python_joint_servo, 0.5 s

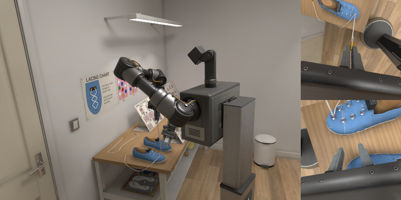R joints 68 35 -97 97 -40 -4 39, 496 -93 73, 5 58 -82, 96 19 20, 36. L joints 127 14 -101 133 -66 18 -37, 385 90 374, 12 -3 -99, -91 -40 -10, 5. Torso joints 846. Base. Camera -529 1066 852, 68 -69 -25, -72 -69 -7
right.servo_j([1.180, 0.605, -1.696, 1.696, -0.701, -0.063, 0.676])
right.gripper.move(0.036)
left.servo_j([2.215, 0.252, -1.767, 2.314, -1.156, 0.315, -0.649])
left.gripper.move(0.005)
torso.move(0.846)
base.move(0.000, 0.000, 0.000)

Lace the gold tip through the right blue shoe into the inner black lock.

right.servo_j([1.179, 0.604, -1.697, 1.695, -0.701, -0.063, 0.677])
left.servo_j([2.194, 0.590, -1.752, 2.341, -1.128, 0.817, -0.682])
left.gripper.move(0.000)
